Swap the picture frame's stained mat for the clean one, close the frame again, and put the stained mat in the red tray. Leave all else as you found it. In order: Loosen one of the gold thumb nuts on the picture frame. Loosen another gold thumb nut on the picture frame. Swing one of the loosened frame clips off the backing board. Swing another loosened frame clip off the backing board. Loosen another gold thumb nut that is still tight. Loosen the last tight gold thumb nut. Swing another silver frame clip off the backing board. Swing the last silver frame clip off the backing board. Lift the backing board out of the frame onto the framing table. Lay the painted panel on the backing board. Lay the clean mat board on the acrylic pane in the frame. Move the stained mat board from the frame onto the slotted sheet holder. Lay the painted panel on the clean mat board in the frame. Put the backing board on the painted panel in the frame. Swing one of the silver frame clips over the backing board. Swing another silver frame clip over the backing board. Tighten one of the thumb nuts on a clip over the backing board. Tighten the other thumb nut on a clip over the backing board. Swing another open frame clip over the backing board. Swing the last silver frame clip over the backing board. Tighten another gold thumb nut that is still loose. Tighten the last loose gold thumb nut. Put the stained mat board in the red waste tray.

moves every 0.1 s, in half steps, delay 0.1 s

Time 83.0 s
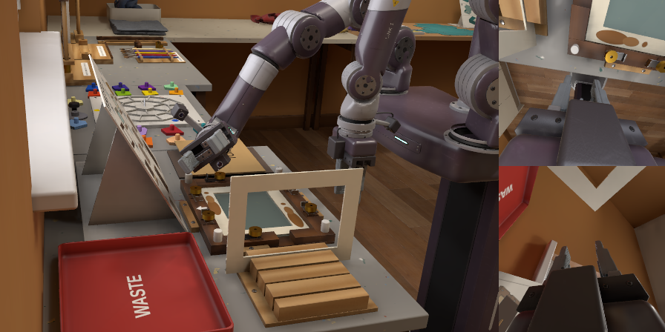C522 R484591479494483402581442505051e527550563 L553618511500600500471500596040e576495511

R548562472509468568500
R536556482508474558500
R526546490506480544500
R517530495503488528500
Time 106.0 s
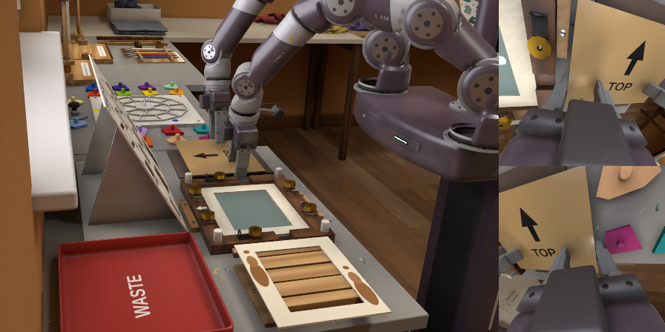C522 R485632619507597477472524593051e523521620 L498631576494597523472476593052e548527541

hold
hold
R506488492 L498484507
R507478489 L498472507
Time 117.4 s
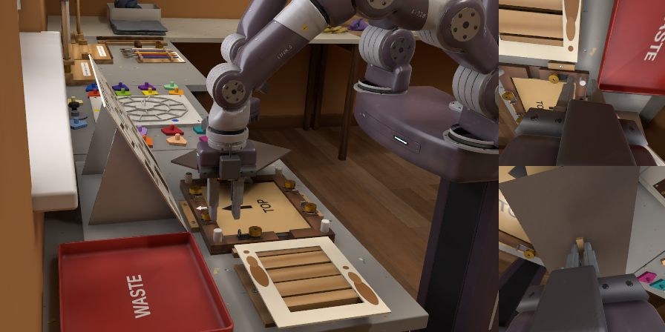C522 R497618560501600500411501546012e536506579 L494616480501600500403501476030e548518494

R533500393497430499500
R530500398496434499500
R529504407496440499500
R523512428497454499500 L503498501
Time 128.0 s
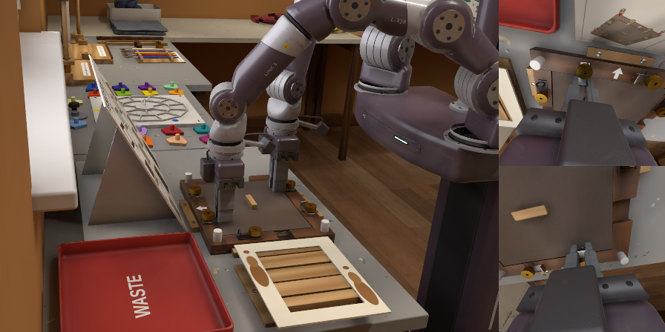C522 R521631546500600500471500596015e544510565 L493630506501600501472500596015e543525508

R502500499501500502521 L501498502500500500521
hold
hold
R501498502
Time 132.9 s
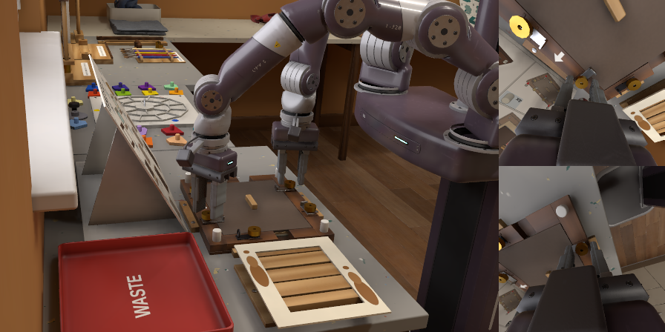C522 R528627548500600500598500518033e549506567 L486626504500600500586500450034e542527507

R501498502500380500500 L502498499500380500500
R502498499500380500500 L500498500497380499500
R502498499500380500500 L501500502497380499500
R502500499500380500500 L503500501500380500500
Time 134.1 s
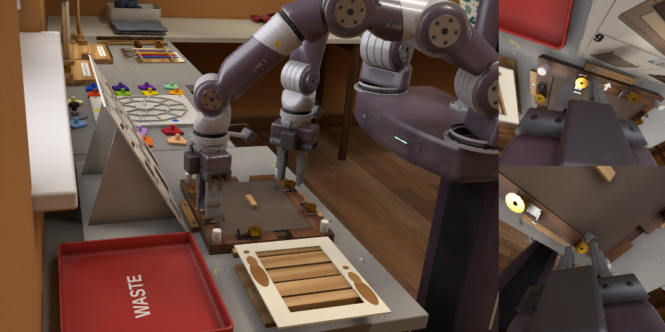C522 R528627548500600500404500529033e549505567 L486626504500600500447500585034e542527507

R503498501500380500500 L503498501498378501500
R503498501500380500500 L502498499498380501500
R503500501501380502500 L500500500500380500500
R502502499501378502500 L501502502500380500500
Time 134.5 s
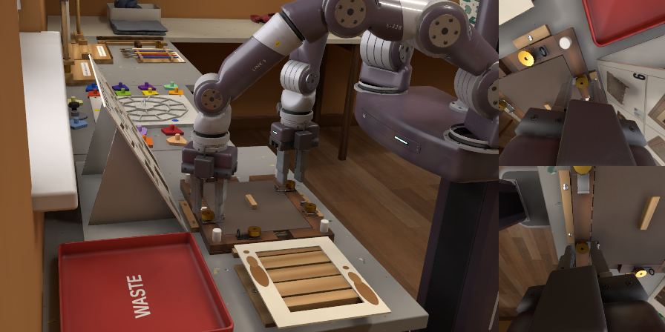C522 R528627548500600500416500445033e549505567 L486626504500600500401500513034e542527507

R502504499500378500500 L503504501498380501500
R501504502500380500500 L503504501498380501500
R501504502500382500500 L502502499500380500500
R503502501500382500500 L502502499500382500500
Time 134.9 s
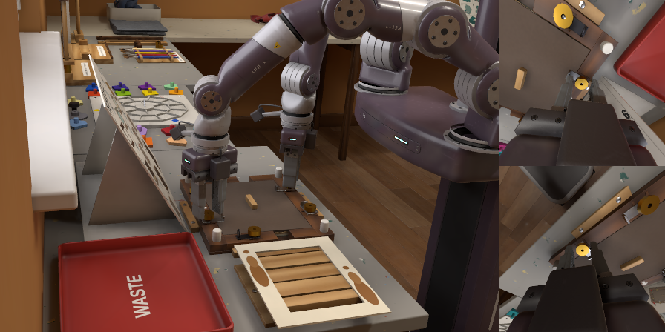C522 R528628548500600500490500400033e549506567 L486627504500600500428500431034e541528507

R502500499498414501500 L500500500498414501500
R502500499498462501500 L501498502498462501500
hold
R501498502500500500500 L503498501500500500500
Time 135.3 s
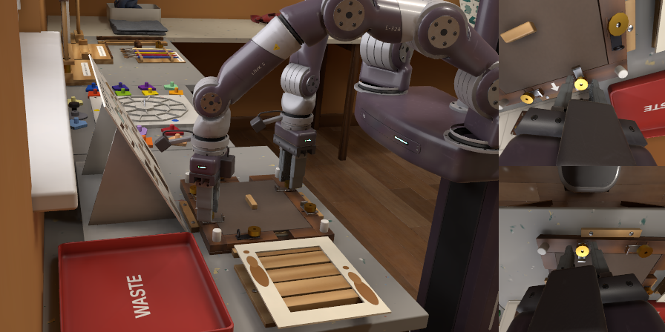C522 R528629548500600500549500413033e548506567 L486628504500600500480500402034e541528507

hold
R502498499500500500467 L502498499500500500466
hold
hold
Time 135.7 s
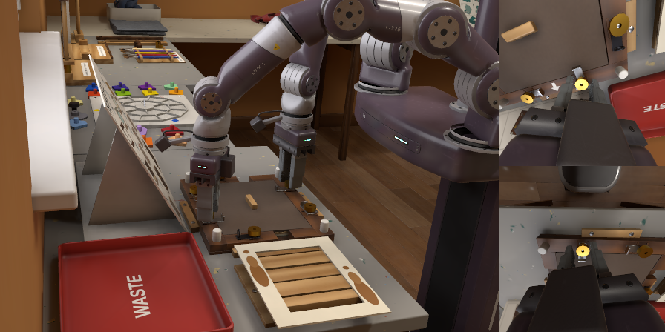C522 R528629548500600500549500413024e548506567 L486628504500600500480500402025e541528507

hold
R503498501500502500500 L502498499500502500500
R503498501500536500500 L500498500501536502500
R503498501500584500500 L502498499501582502500
R503498501500612500500 L502498499500612500500
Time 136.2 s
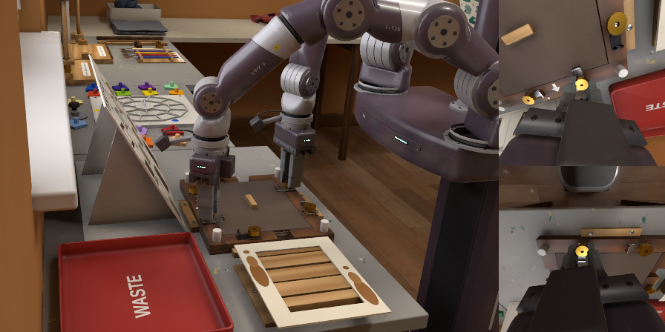C522 R528629548500600500540500408024e548506567 L486628504500600500471500404024e541528507

R503498501500620500500 L502498499500622500500
R503498501500620500500 L502498499500622500500
R503500501500620500500 L502498499502622499500
R501498502500620500500 L502498499502622499500
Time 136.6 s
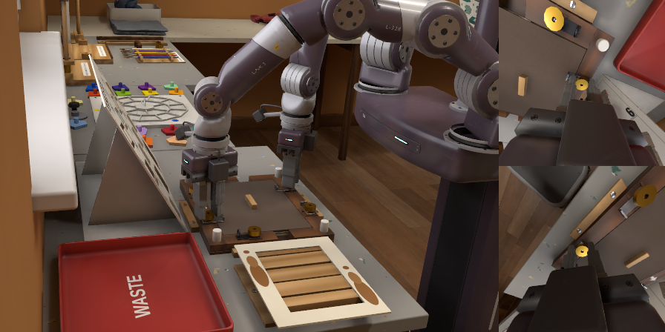C522 R528629548500600500458500409024e548506566 L486628504500600500409500458024e541528507

R503498503500620500500 L502498499500622500500
R503498503500622500500 L502498499500622500500
R503498503500622500500 L502498499500622500500
R503498503500620500500 L502498499500620500500
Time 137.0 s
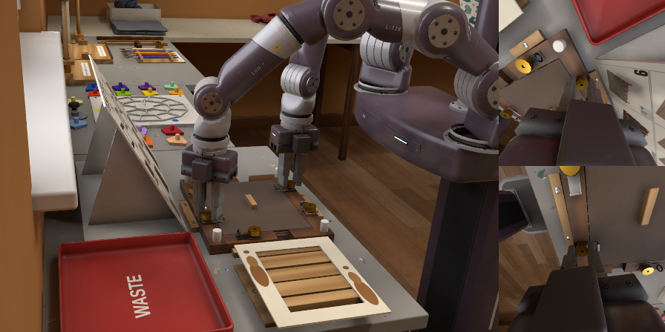C522 R528629548500600500403500476023e548506566 L486628504500600500410500544024e541528507

R503498503502620499500 L500498500500620500500
R503498503501620497500 L500498500500622500500
R505498503499620498500 L500498500502622499500
R505500503500620500500 L500498500503622501500
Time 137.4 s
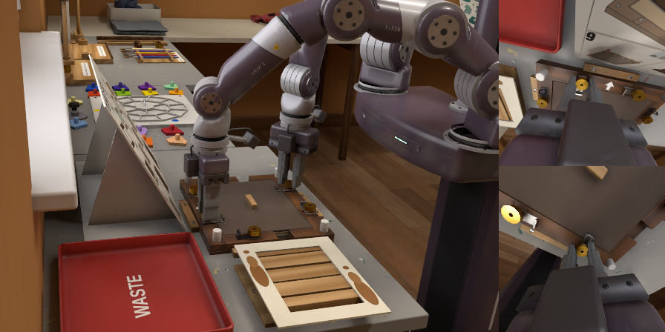C522 R528629548500600500420500559023e548506566 L486628504500600500477500597024e541528507

R505500503500620500500 L500498500503622501500
R505500503499620498500 L500498500501622502500
R505500503499622498500 L500498500500622500500
R505500503499622498500 L500498500502620499500
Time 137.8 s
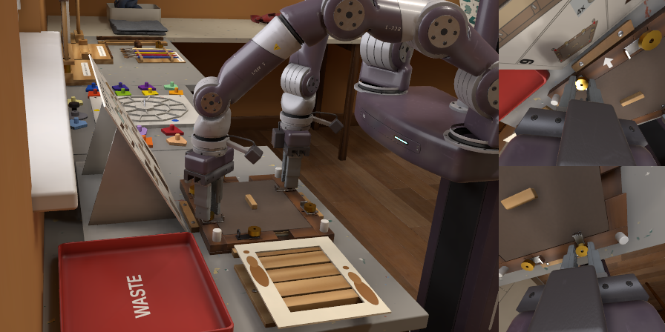C522 R528629548499600500495500600023e548506566 L486628504500600500562500579024e541528507

R505500503500620500500 L500498500502620499500
R504500501500620500500 L500498500503620501500
R504500501499620498500 L500498500501620502500
R504500501499620498500 L500498500501620502500
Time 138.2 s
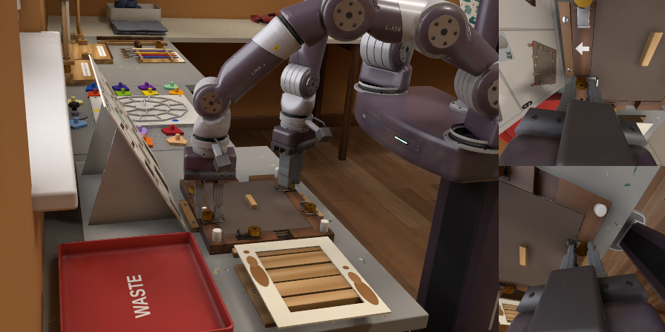C522 R528629548499600500575500567023e548506566 L486628504500600500600500502024e541529507

R504500501500620500500 L500498500501620502500
R504500501502620499500 L500498500501620502500
R504498501500620500510 L500498500501620502510
R504498501500586500500 L500498500503586501500
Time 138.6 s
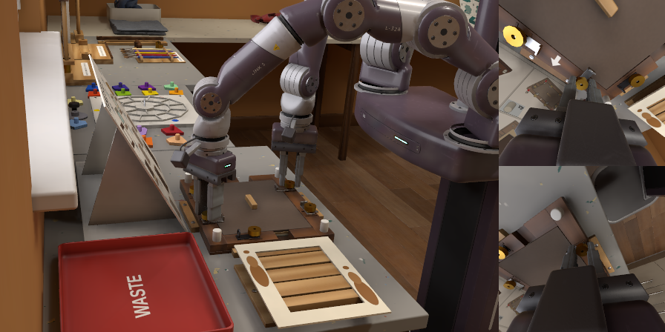C522 R528629548500600500599500484023e548506566 L486628504501600500565499424024e541529507

R503498501500538500500 L503498501503538501500
L503498501500508500500
R500500500500498500500 L503498501500498500500
R502498499500464500500 L503496501500464500500
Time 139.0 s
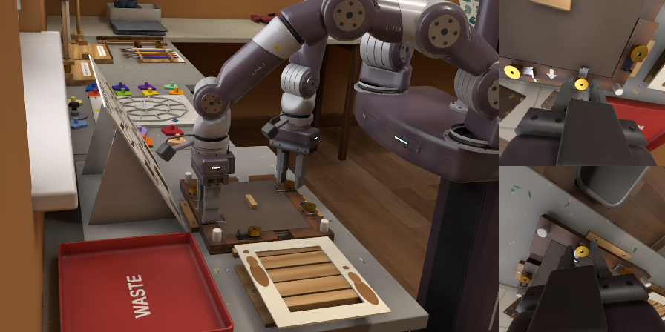C522 R528629548500600500585500448033e548506566 L486628504500600500531500405034e541529507

R502494499500416500500 L502494499498416501500
R503490501500388500500 L502492499498388501500
R503490501500380500500 L503492501500382500500
R500494500500380500500 L503494501500380500500
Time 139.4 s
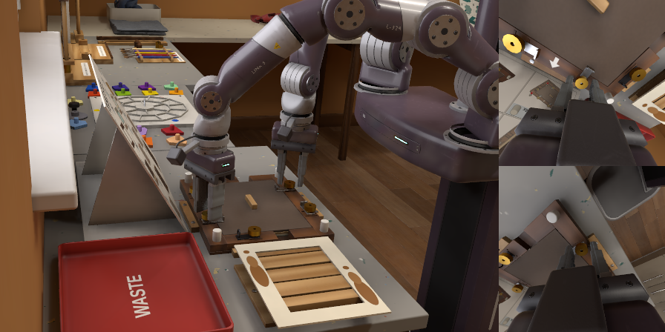C522 R528628548500600500600500496033e548506567 L486627504500600500573500432034e541528507

R500498500500380500500 L502496499498380501500
R500498500500380500500 L500498500498380501500
R503498501500380500500e504504505 L501498502500378500500e498500501
R503498501500380500500 L503498501500378500500
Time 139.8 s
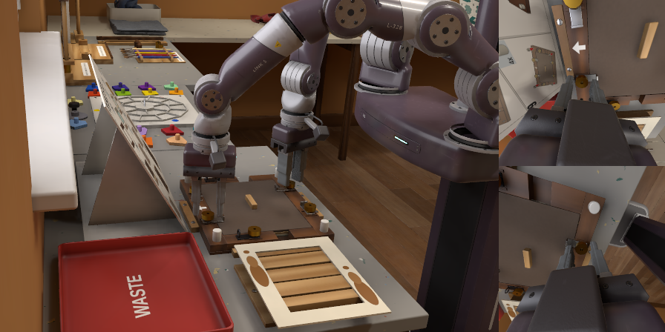C522 R528627548500600500566500575033e549505567 L486626504500600500599500513034e542528507

R503498501500380500500 L504498501499380498500
R502498499500378500500 L502498499500380500500
R502500499500380500500 L500498500500380500500
R501500502500380500500 L503498501498380501500
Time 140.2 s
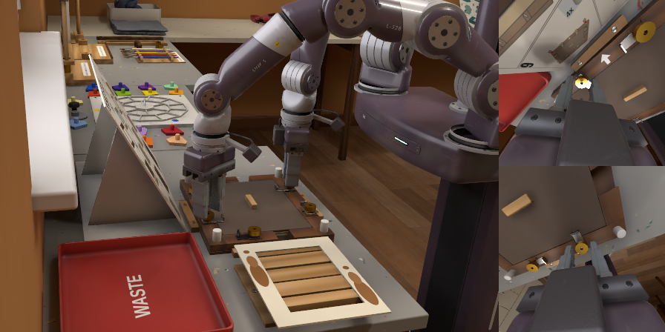C522 R528627548500600500484500599033e549505567 L486626504500600500552500586034e542527507

R501498502500380500500 L503498501497380499500
R503498501500380500500 L503498501500382500500
R502498499500380500500 L500498500500380500500
R502498499500380500500 L502498499500380500500
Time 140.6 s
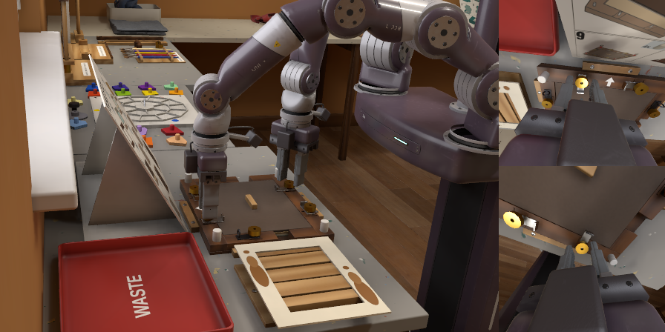C522 R528627548500600500413500550033e549505567 L486626504500600500467500594034e541527507

R503498501501380502500 L503498501498380501500
R503500501501380502500 L503498501498380501500
R503500501500380500500 L503498501500380500500
R500500500500380500500 L502500499500380500500
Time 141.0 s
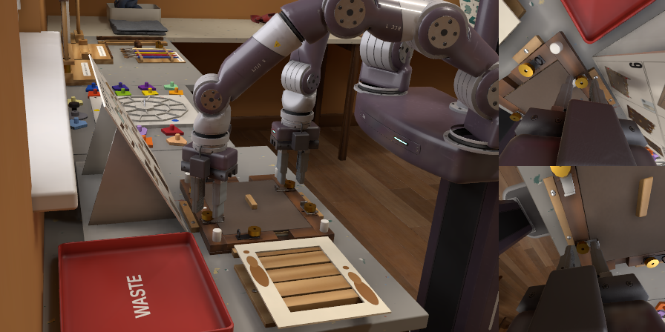C522 R529627548500600500407500464033e549506567 L486626504500600500406500534034e541528507

R500502500500380500500 L500502500498380501500
R503504501500380500500 L501504502498380501500
R503504501500380500500 L503504501498380501500
R502502499498380501500 L503502501498380501500
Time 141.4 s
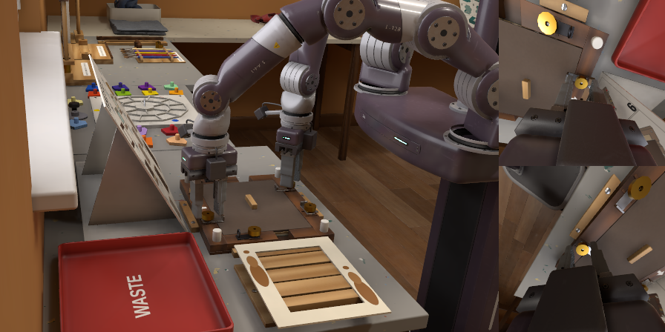C522 R528628548500600500468500405033e549506567 L486627504500600500414500448034e541528507

R502502499498382501500 L502502499498382501500
R501500502500414500500 L502500499500414500500
R501500502500462500500 L502498499501462502500
L501498502
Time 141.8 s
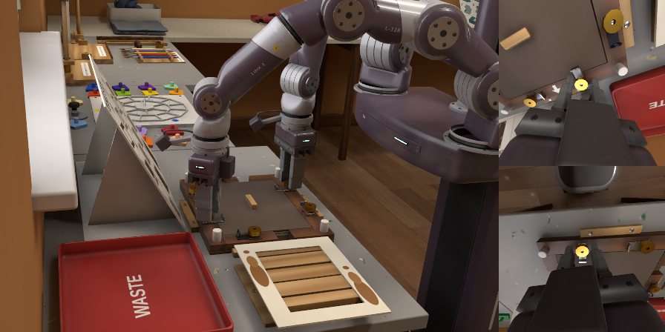C522 R528629548501600500545500411033e548507567 L486628504501600500476500403034e541529507

hold
hold
hold
R502498499501500502467 L502498499500500500466
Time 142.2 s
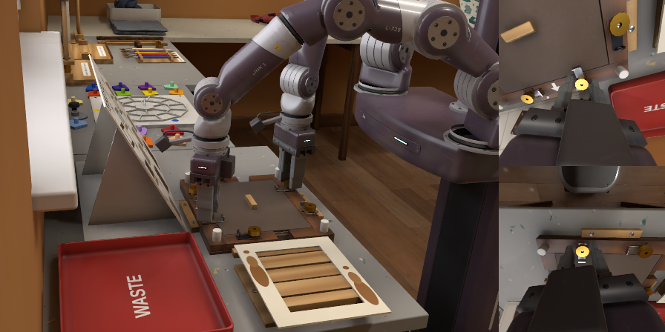C522 R528629548501600500548500413033e548507567 L486628504500600500480500402034e541528507

hold
R502498499500500500500
hold
R502498499500514500500 L502498499500514500500
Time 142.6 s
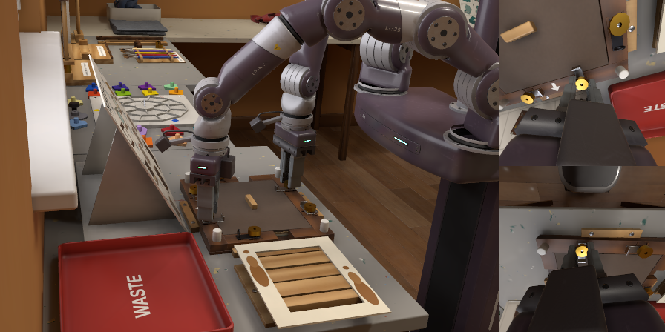C522 R528629548500600500549500413022e548507567 L486628504500600500480500402024e541528507

R502498499500558500500 L502498499500558500500
R502498499500600500500 L502498499500600500500
R503498501500618500500 L502498499500618500500
R501498502500620500500 L502498499500620500500
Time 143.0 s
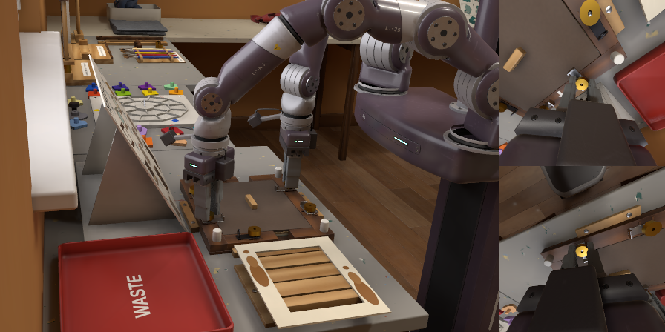C522 R528629548500600500500500400022e548507567 L486628504500600500435500424024e541529507

R501498502500620500500 L502498499500620500500
R501498502500620500500 L502498499502622499500
R503498503500620500500 L502498499502620499500
R503498503500620500500 L502498499500620500500
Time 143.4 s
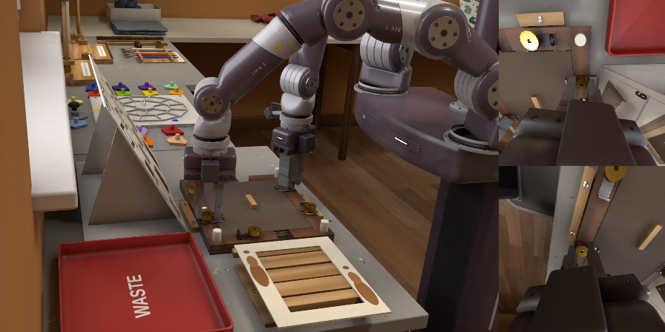C522 R528629548500600500423500436022e548507567 L486628504500600501400500502024e541529507

R503498503502620499500 L502498499500622500500
R503498503502620499500 L502498499500620500500
R503498503502620499500 L500498500500620500500
R506498505500610500500 L500498500500612500500
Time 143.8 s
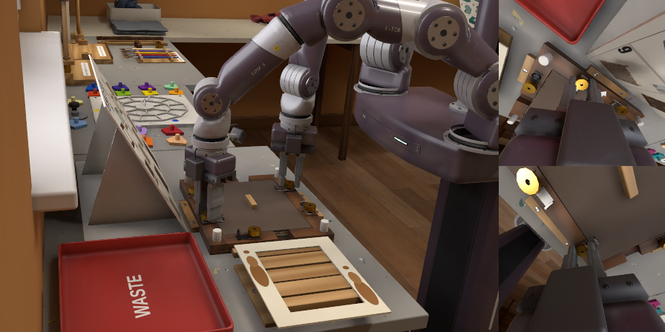C522 R528629548500600500402500520022e548507566 L486628504500600500438500578024e541529507

R506498505500580500500 L500498500501582502500
R506498505502554499500 L500498500501554502500
R506498505501542497500 L500498500501542502500
R505498503501540497500 L500498500500540500500
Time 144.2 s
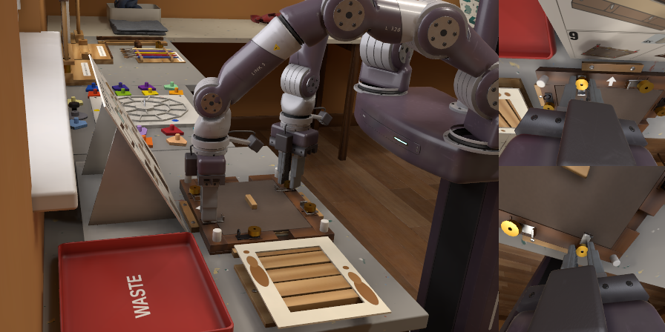C522 R528629548499600500427500568022e548507566 L486628504500600500489500599024e541529507

R505498503501538497500 L500498500500540500500
R507498502500548500500 L500498500501550502500
R507498502500578500500 L500498500503580501500
R505498503499606498500 L500498500502606499500
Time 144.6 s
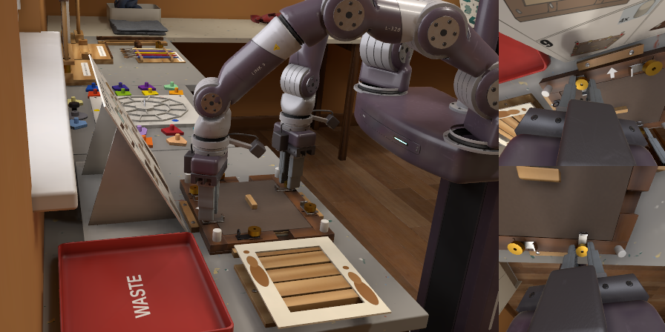C522 R528629548499600500455500590022e548507566 L486628504500600500524500597024e541529507

R505498503499618498500 L500498500502618499500
R505498503499620498500 L500498500503622501500
R505498503499620498500 L500498500503620501500
R505498503500620500500 L500498500501620502500
